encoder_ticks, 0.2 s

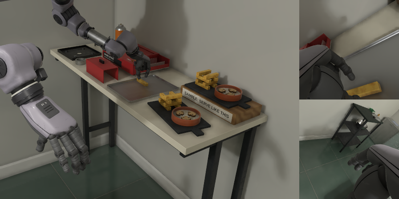R joints 3 27 114 23 -78 11, 491 -382 219, 0 0 -100, 100 0 0, 96, tips 15 -12 123, 26 105 124, 5 106 125, -16 106 122, -40 102 103. L joints -27 30 100 -11 -69 93, 277 527 46, 0 0 -100, -27 -96 0, 16, tips 15 -25 125, 22 -68 126, 5 -43 74, -11 -40 66, -27 -38 59. Torso joints 642. Base. Camera 884 -860 652, -34 83 -44, 92 40 5
2087,2359,3346,2310,1157,2173,96,15,-12,123,26,105,124,5,106,125,-16,106,122,-40,102,103,1741,2391,3185,1921,1263,3106,16,15,-25,125,22,-68,126,5,-43,74,-11,-40,66,-27,-38,59,642,0,0,2048

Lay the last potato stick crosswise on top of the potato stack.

2087,2360,3346,2310,1157,2174,96,15,-12,123,26,105,124,5,106,125,-16,106,122,-40,102,103,1752,2374,3158,1907,1280,3100,15,15,-26,125,23,-67,126,5,-43,74,-11,-40,65,-27,-37,59,642,0,0,2048
